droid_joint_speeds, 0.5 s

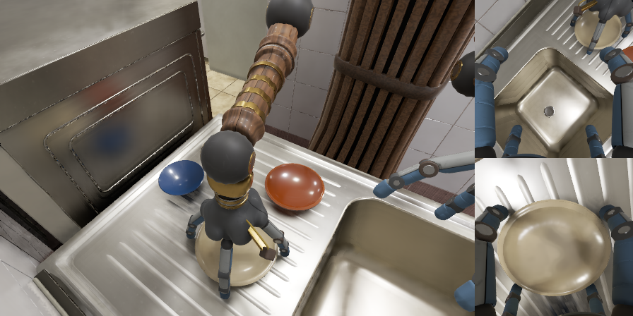R joints -24 35 -3 52 2 -87 83, 716 60 23, 0 0 -100, 55 -83 0, 195, tips 0 -110 179, 109 0 179, 0 110 179, -110 0 179. L joints 13 -1 13 128 25 -102 81, 574 357 241, 50 -20 -84, 5 -96 26, 195, tips 0 110 179, 110 0 179, 0 -110 179, -110 0 179. Torso joints 581. Camera 890 276 593, -46 -51 -73, -72 70 -4

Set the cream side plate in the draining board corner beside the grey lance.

[0.00, 0.00, 0.00, 0.00, 0.00, 0.00, 0.00, 0.16, 0.000, 0.032, 0.000, -0.042, 0.000, 0.001, 0.000, -0.042, 0.000, 0.041, 0.000, 0.000, 0.00, 0.00, 0.00, 0.00, 0.00, 0.00, 0.00, 0.00, 0.000, 0.000, 0.000, 0.000, 0.000, 0.000, 0.000, 0.000, 0.000, 0.000, 0.000, 0.000, 0.000]
